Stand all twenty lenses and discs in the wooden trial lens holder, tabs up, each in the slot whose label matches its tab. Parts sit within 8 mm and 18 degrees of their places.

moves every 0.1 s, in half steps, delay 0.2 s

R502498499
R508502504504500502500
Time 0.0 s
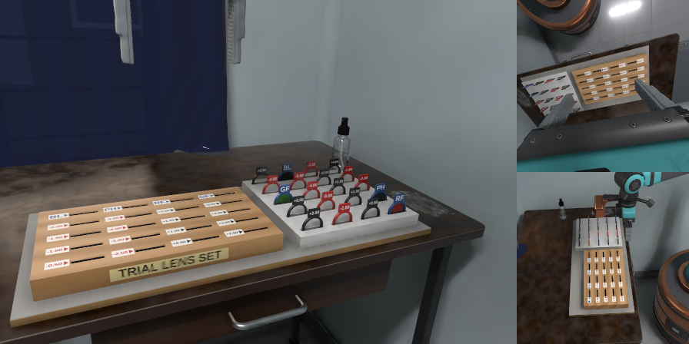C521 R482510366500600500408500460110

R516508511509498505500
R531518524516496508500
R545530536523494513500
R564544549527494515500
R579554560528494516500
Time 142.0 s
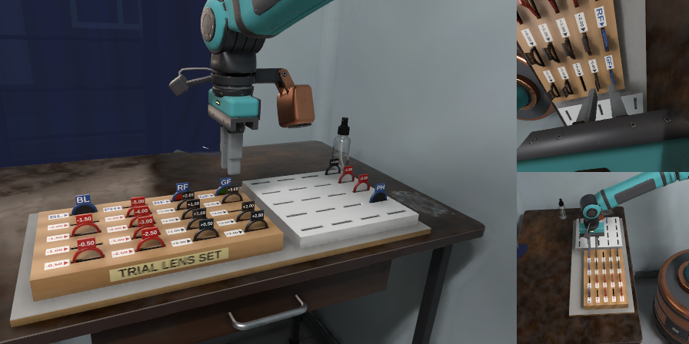C521 R496559411500600500459500591022

R646498519502500499500
R646498519
R646498519
R646500519
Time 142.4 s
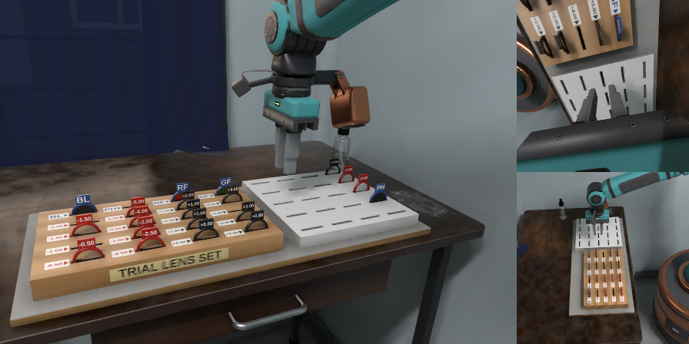C521 R523559414499600500459500591022

R644502520
R636502519
R621506515
R598510512
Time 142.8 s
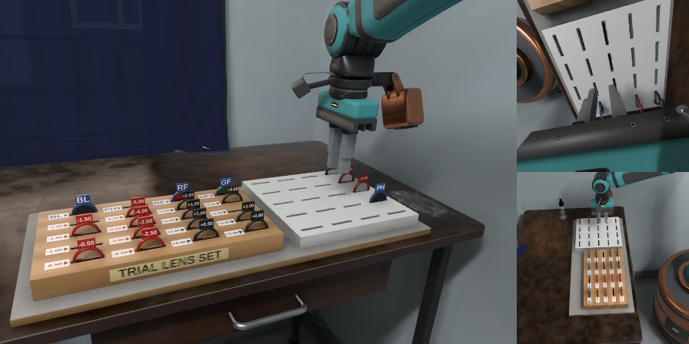C521 R543559417499600500459500591022

R576516510
R552518505
R530516502
hold
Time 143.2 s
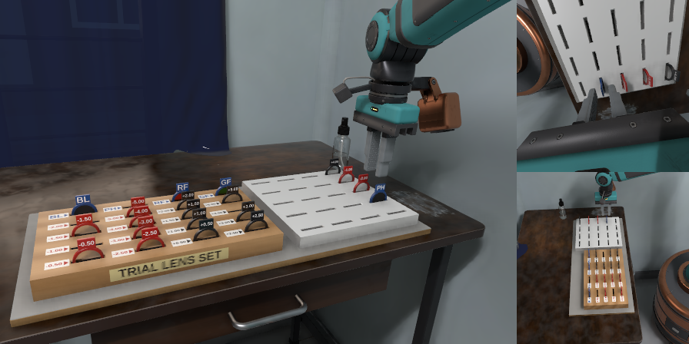C521 R560562420499600500459500591022

hold
hold
hold
hold
R499498498
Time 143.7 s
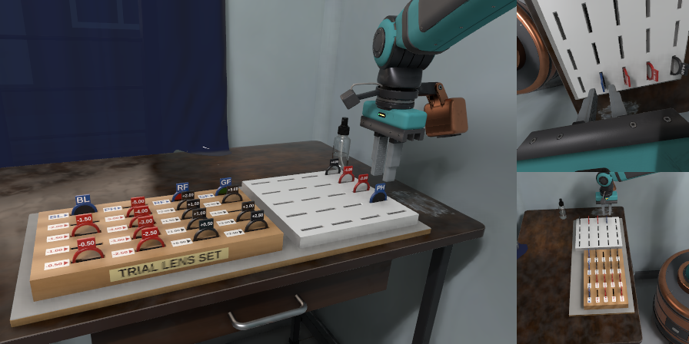C521 R562563420500600500459500591022

R498498497
hold
R498498497
hold
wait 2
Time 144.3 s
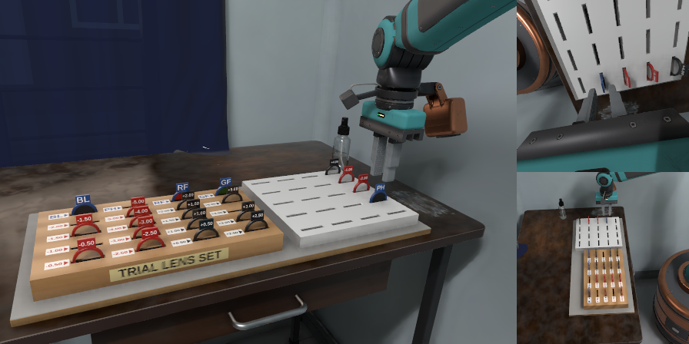C521 R562563420500600500459500591022

R499518498
R499536498
R499540498
R500528497500500500478
hold
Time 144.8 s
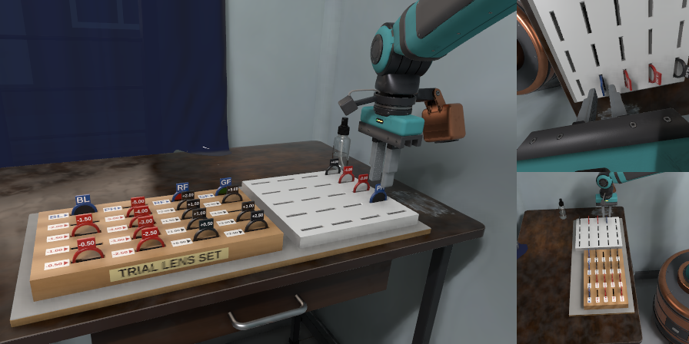C521 R562568420500600500459500591022

R502500499
hold
hold
R499484498
R499468498
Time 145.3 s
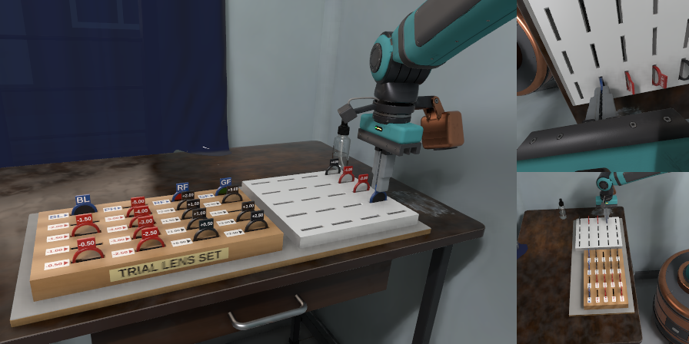C521 R562569420500600500459500591002

R495440496
R485420494
R453414488
R415422482
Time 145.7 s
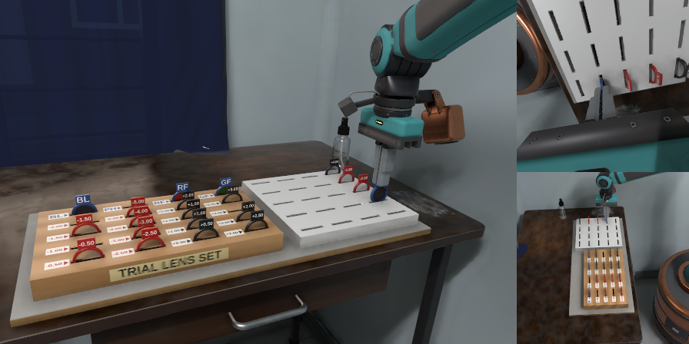C521 R561565420500600500459500591002

R383446477
R367468472
R360484469
R357492469
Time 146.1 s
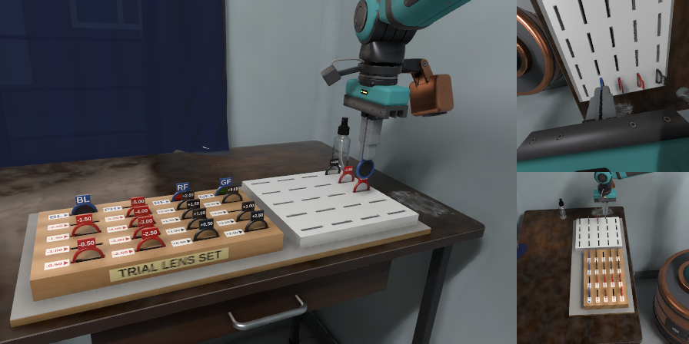C521 R550553418501600500459500591002

R356496470
R356498470
R356500470
R356500470
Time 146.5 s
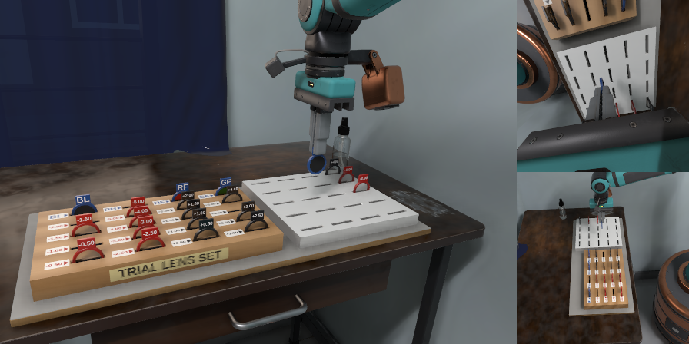C521 R527551413501600500459500591002

R354500471
R356500470
R356500470
R356498470
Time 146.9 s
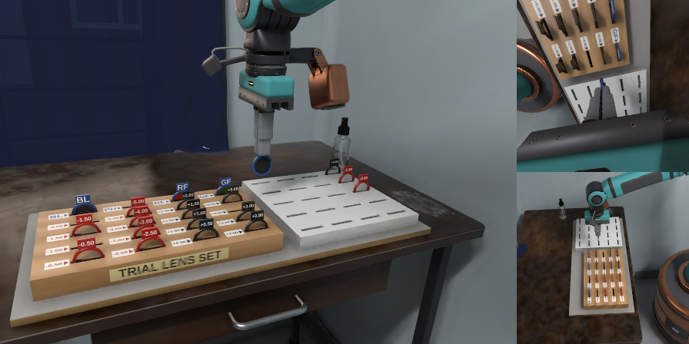C521 R500551408501600500459500591002

R356500470
R360500472
R374502474
R390504476
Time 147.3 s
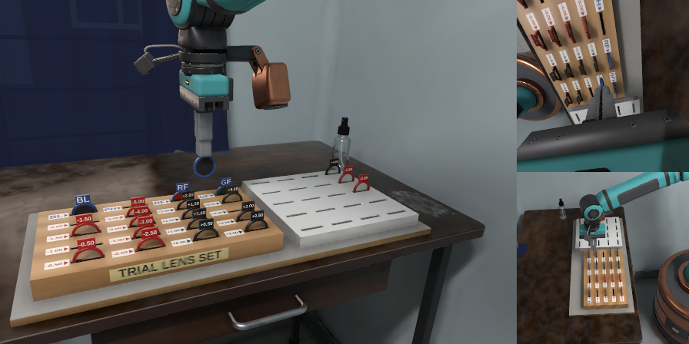C521 R479551404501600500459500591002

R413506482
R435508487
R458508492
R479508496
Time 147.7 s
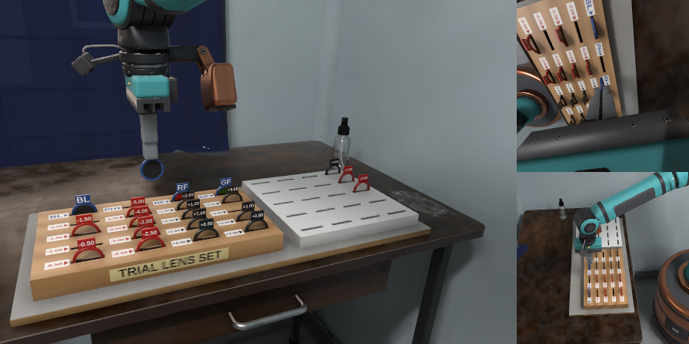C521 R460551400501600500459500591002

hold
hold
R502498499
hold
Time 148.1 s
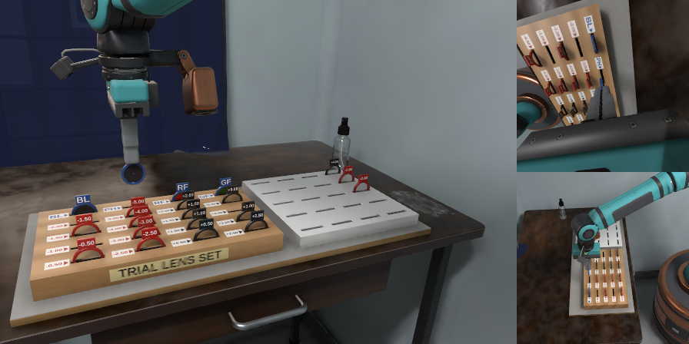C521 R454553399500600500459500591002

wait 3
R504496499
hold
hold
R504498499
hold
hold
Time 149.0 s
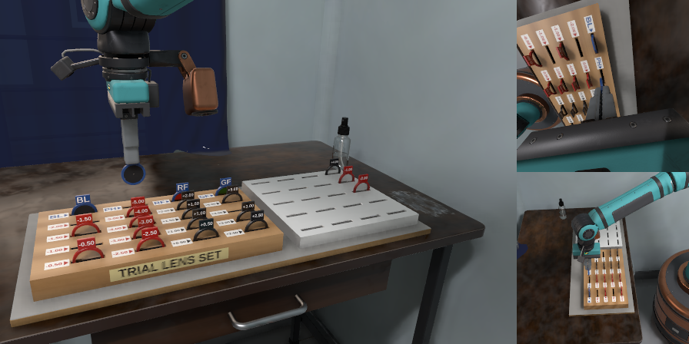C521 R454553399500600500459500591002

hold
R502518499
R502538499
R502552499
R502552499
R502544499
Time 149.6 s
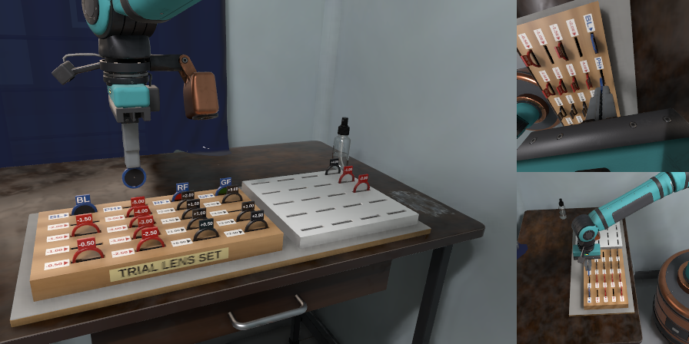C521 R454556399500600500459500591002

R502538499
R502532499
R503526500
hold
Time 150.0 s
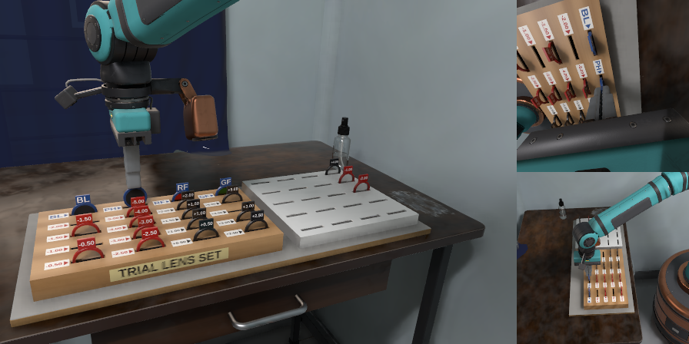C521 R454564399500600500459500591002

hold
R502500499
hold
hold
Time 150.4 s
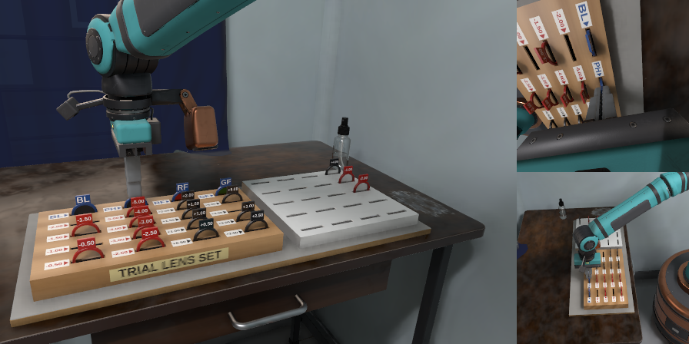C521 R454568399500600500459500591002

R502500499500500500520
hold
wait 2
R504490499
R503476500
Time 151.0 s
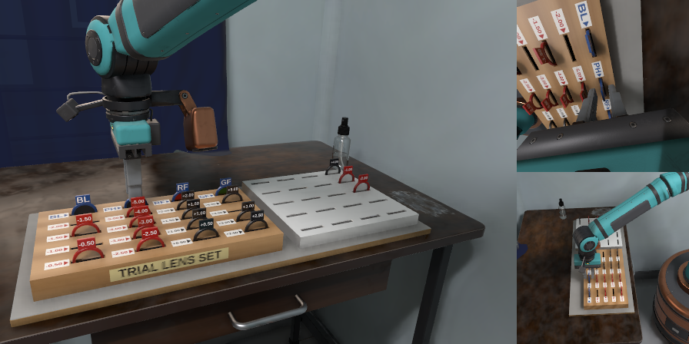C521 R454568399500600500459500591022

R512462503
R532450508
R561452516
R592464527
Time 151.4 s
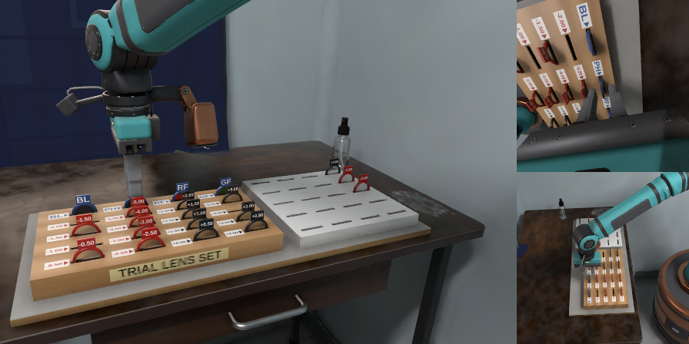C521 R455566399500600500459500591022

R615478535
R628490538
R632494540
R633496538
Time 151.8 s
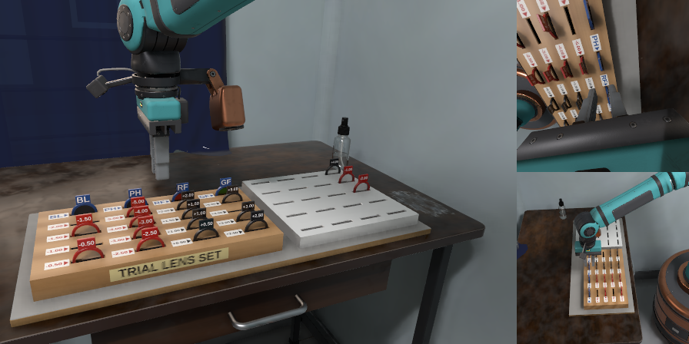C521 R467559403500600500459500591022

R635498540
R632498540
R632498540
R632498540
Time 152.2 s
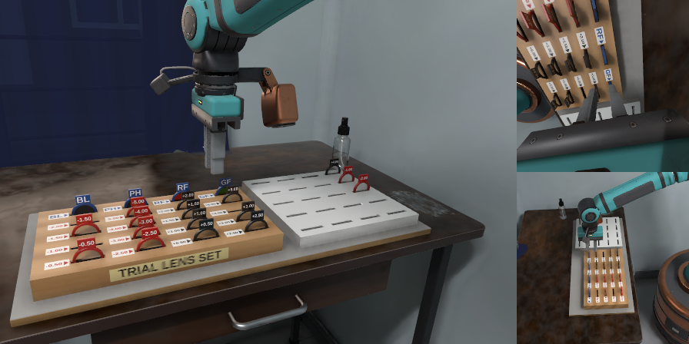C521 R489559410499600500459500591022

R633498541
R635498540
R633498541
R632498540
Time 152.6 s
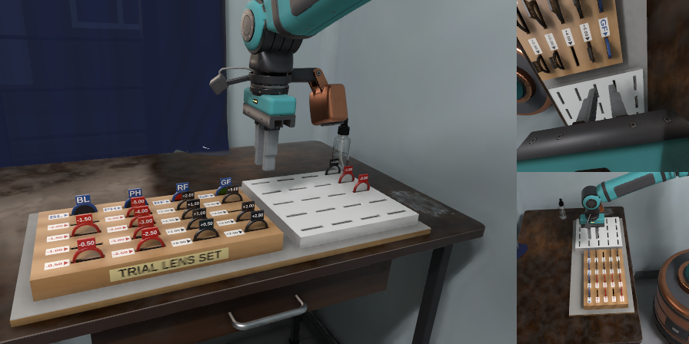C521 R510559417499600500459500591022

R632500540
R631500538
R622504537
R610506534
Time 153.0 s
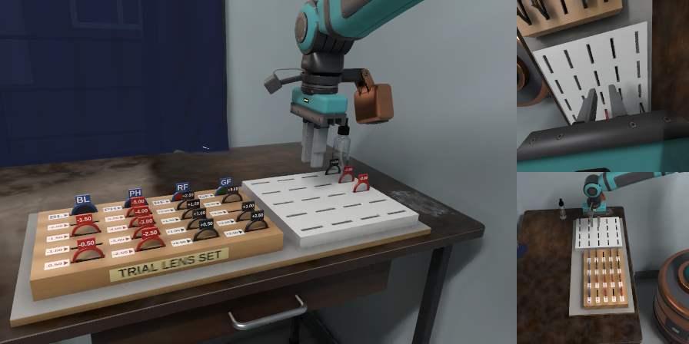C521 R532559424499600500459500591022

R589512527
R569516520
R545516513
R526514508
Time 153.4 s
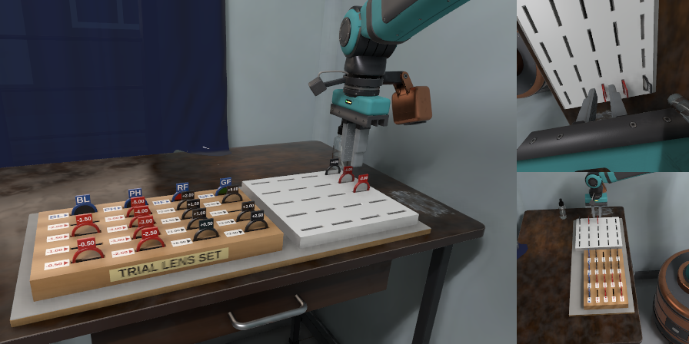C521 R551560429499600500459500591022

hold
hold
hold
hold
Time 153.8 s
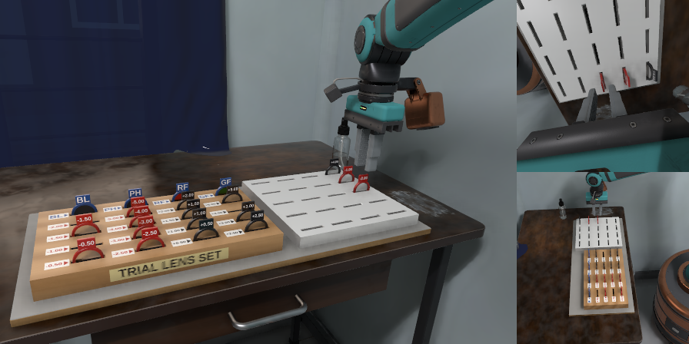C521 R557563431500600500459500591022

hold
hold
R496498498
R495498496
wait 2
R500498497
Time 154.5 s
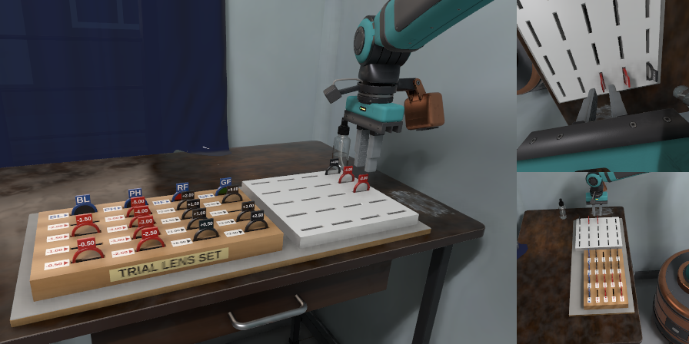C521 R557563431500600500459500591022

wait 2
R499518498
R499536498
R499540498
R500528497500500500478
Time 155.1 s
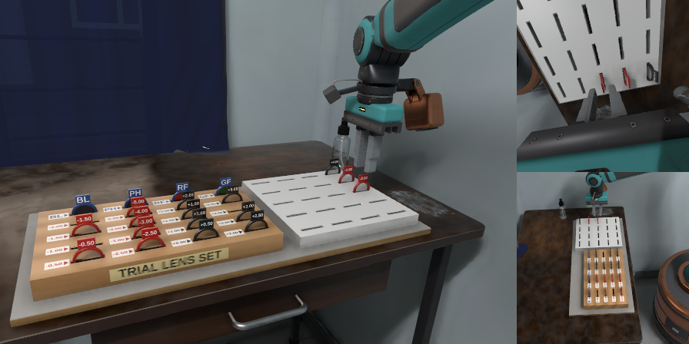C521 R557564431500600500459500591022

hold
hold
hold
R500486500
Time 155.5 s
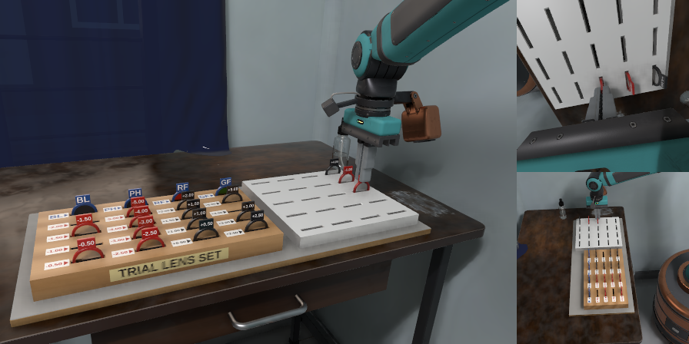C521 R556569431500600500459500591002

R499470498
R496442498
R488422491
R460416481
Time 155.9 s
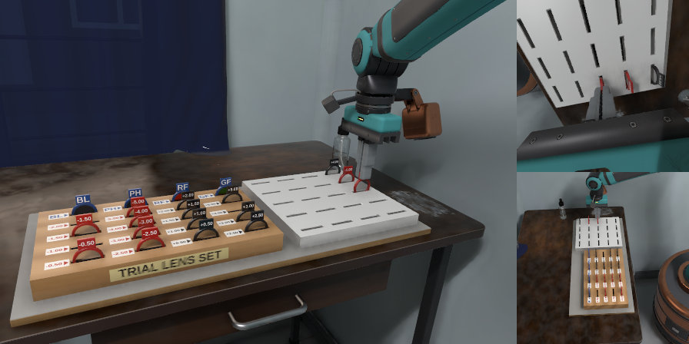C521 R556566431500600500459500591002

R430422468
R400442456
R382464449
R374482446
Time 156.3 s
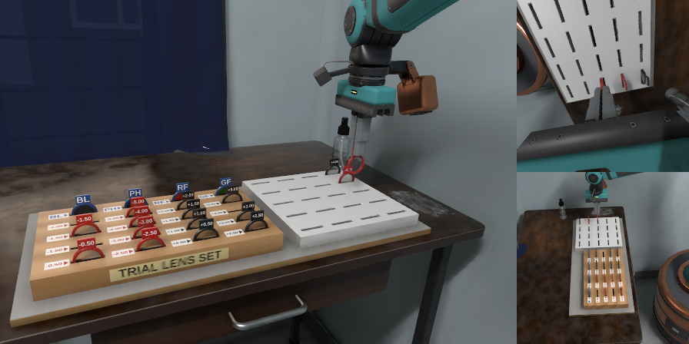C521 R549554428500600500459500591002

R372492445
R372496445
R372498445
R372498445
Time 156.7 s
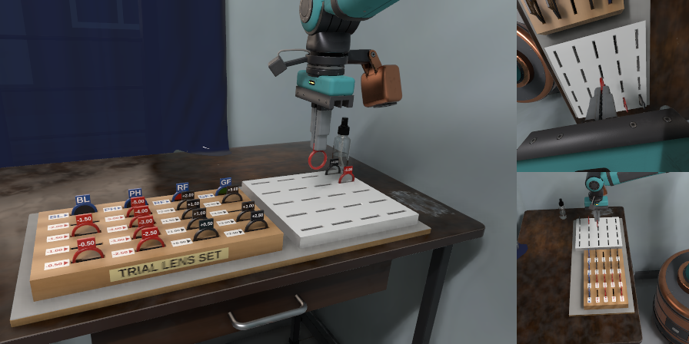C521 R529551420501600500459500591002

R372500445
R372500445
R372500445
R372498445
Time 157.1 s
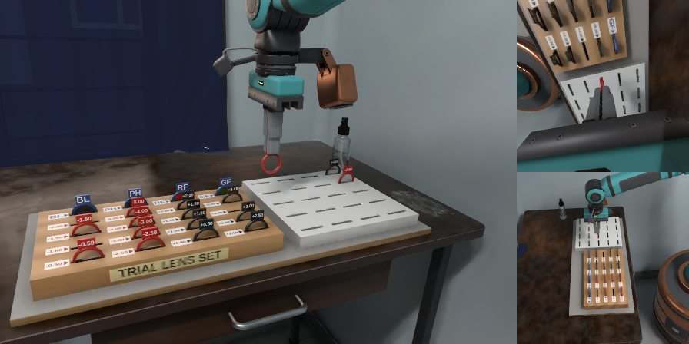C521 R507551411501600500459500591002

R370498446
R372498445
R372500445
R372500445
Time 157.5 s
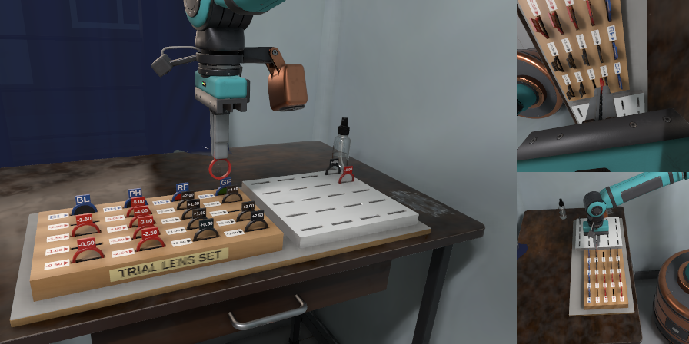C521 R483551401501600500459500591002

R372498445
R373500447
R376500447
R386502451
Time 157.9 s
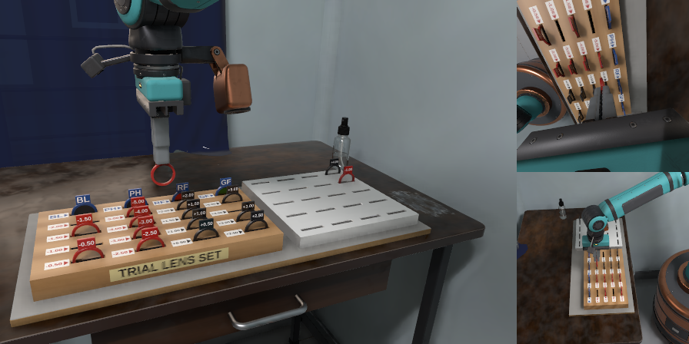C521 R465551393501600500459500591002

R401504458
R423506466
R443508476
R465508484
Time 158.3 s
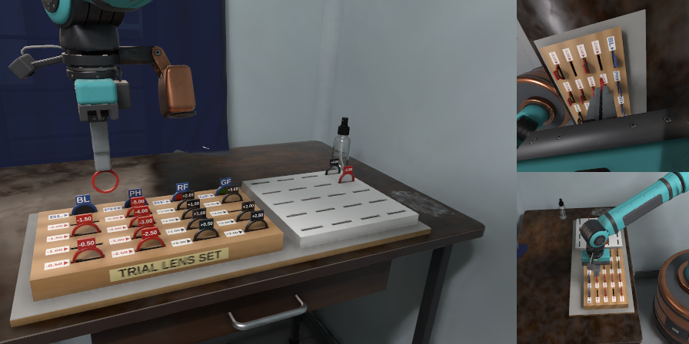C521 R446552386501600500459500591002

R481506492
hold
hold
hold
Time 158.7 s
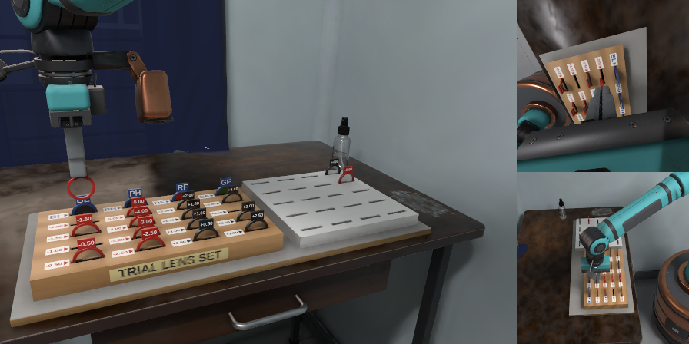C521 R440553383500600500459500591002

hold
hold
hold
R506496501
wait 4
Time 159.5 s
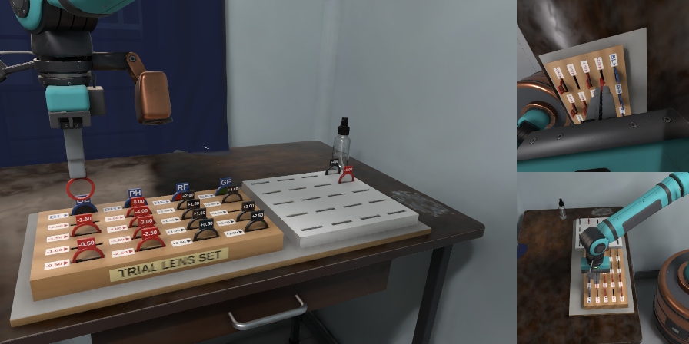C521 R440553383500600500459500591002

R503518498
R503538498
R502552499
R502552499
R502544499
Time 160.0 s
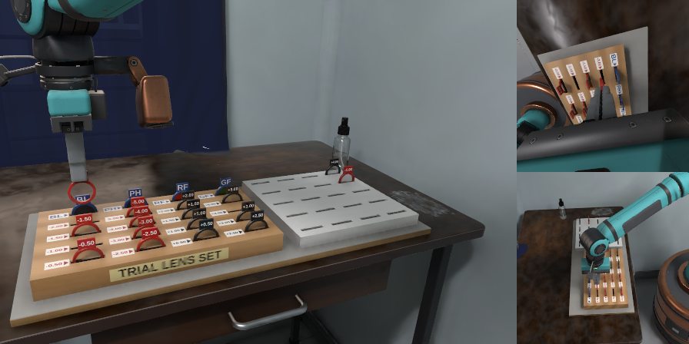C521 R440556383500600500459500591002

R502538499
R503532498
R502526499
R503514500
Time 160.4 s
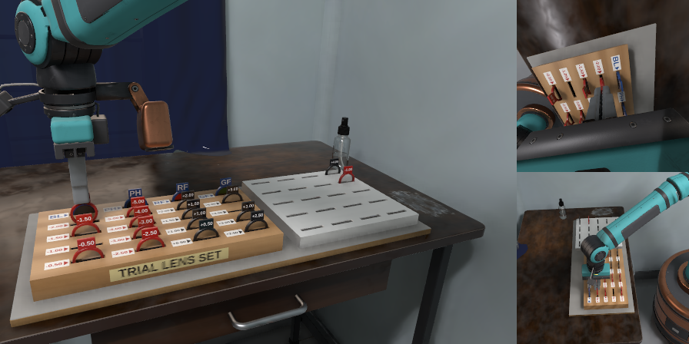C521 R440564383500600500459500591002

R503506500
hold
hold
R502500499500500500520
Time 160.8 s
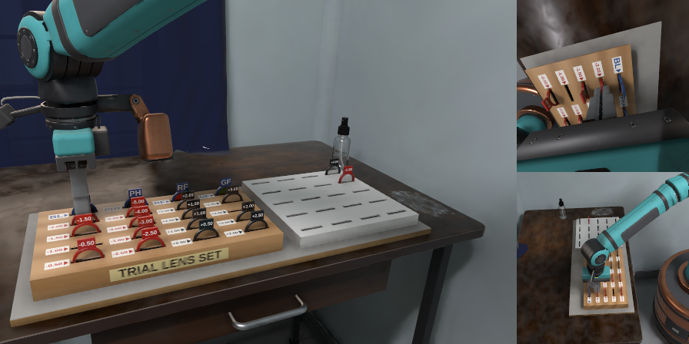C521 R440568383500600500459500591002

hold
hold
hold
R504490499
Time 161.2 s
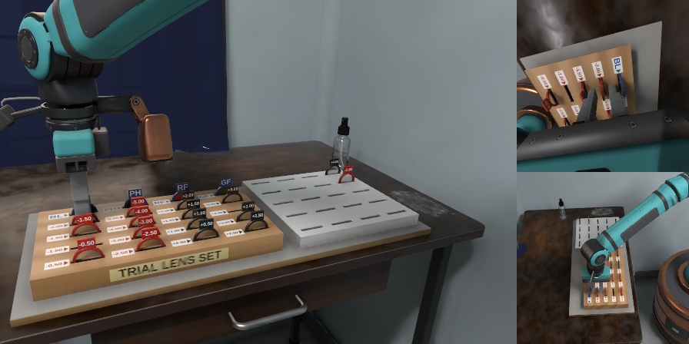C521 R440568383500600500459500591022

R503476500
R514460505
R532450516
R563452532
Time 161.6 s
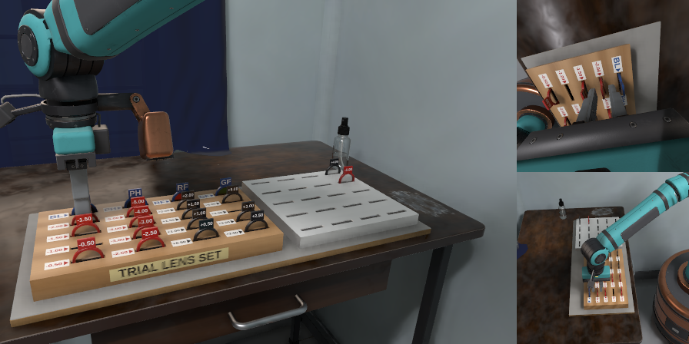C521 R440566383500600500459500591022

R594464549
R617480559
R626490564
R630496566
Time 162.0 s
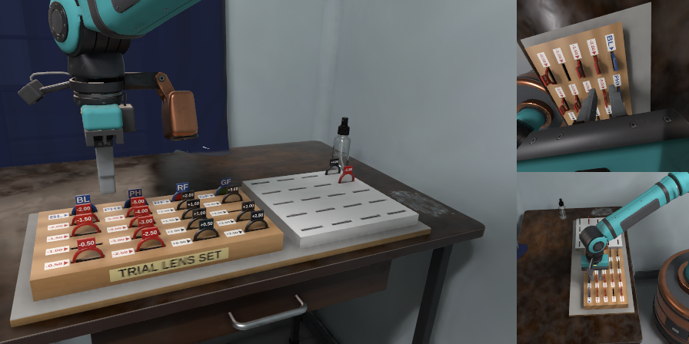C521 R453559390500600499459500591022

R631496568
R631498568
R631498568
R631498568
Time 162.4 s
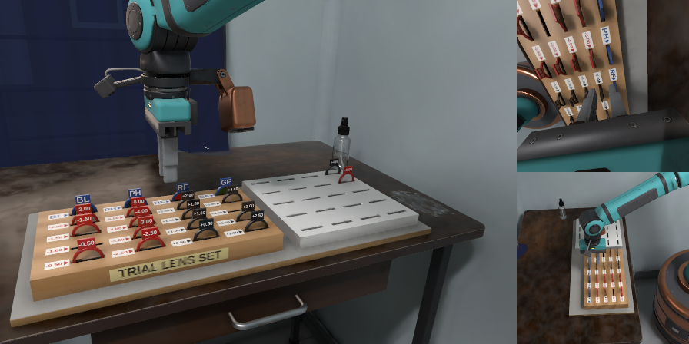C521 R471559400499600499459500591022

R633498567
R633498567
R631498568
R631498568
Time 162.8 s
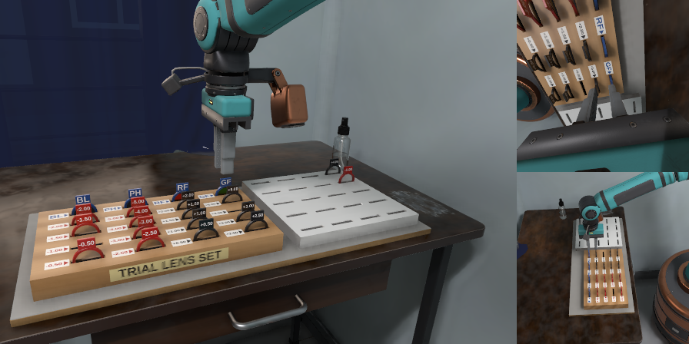C521 R493559411499600499459500591022

R630498566
R630498566
R631498568
R631500568
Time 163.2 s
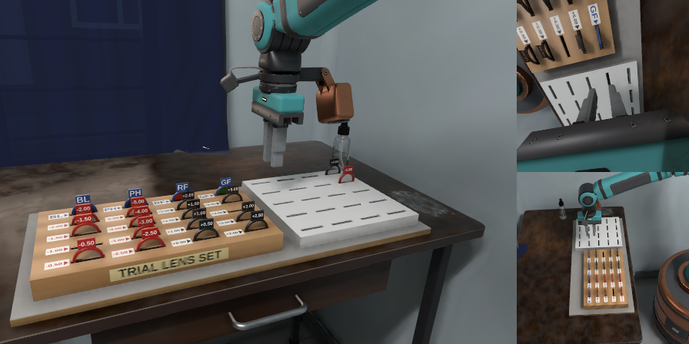C521 R514559423499600499459500591022

R630502566
R622504563
R607506556
R588510545
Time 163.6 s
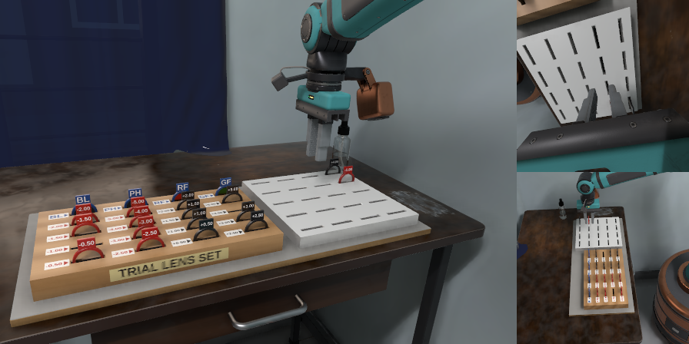C521 R535559434499600499459500591022

R567516534
R546516523
R525514513
R509508505502500499500
